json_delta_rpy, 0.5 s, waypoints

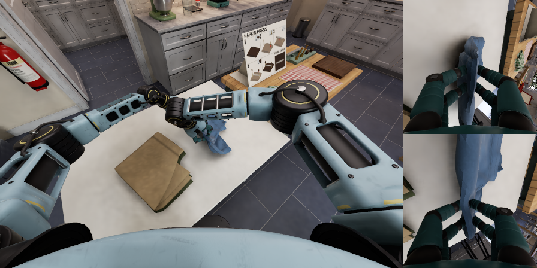R 481 -10 127, 24 -39 -89, 47 -75 46, 2, tips 18 -12 129, 19 6 127, -19 10 129, -19 -10 128. L 622 73 126, 34 -57 -74, 38 -64 67, 5, tips 19 13 129, 19 -8 128, -19 -9 128, -19 11 129. Base. Head 0 54. Camera 129 1 622, 58 0 -82, 0 -100 0

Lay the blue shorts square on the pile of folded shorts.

{"right": {"position": {"x": -0.5, "y": 0.0, "z": 0.5}, "rotation": {"roll": -0.1, "pitch": 0.0, "yaw": 0.0}, "grip": 0.00, "thumb": {"thumb_x": -0.1, "thumb_y": 19.8, "thumb_z": -10.1}, "index": {"index_x": 0.0, "index_y": -26.9, "index_z": -17.3}, "middle": {"middle_x": 0.0, "middle_y": -30.7, "middle_z": -20.3}, "ring": {"ring_x": 0.0, "ring_y": 31.0, "ring_z": -20.0}}, "left": {"position": {"x": -0.4, "y": 0.1, "z": 0.6}, "rotation": {"roll": -0.1, "pitch": -0.1, "yaw": 0.1}, "grip": 0.00, "thumb": {"thumb_x": 0.0, "thumb_y": -21.3, "thumb_z": -10.6}, "index": {"index_x": 0.0, "index_y": 28.5, "index_z": -18.5}, "middle": {"middle_x": 0.0, "middle_y": 28.7, "middle_z": -19.5}, "ring": {"ring_x": 0.0, "ring_y": -32.3, "ring_z": -20.4}}, "base": {"forward": -20.5, "left": -9.2, "turn_left": 5.1}, "head": {"pan": -0.1, "tilt": 0.0}}
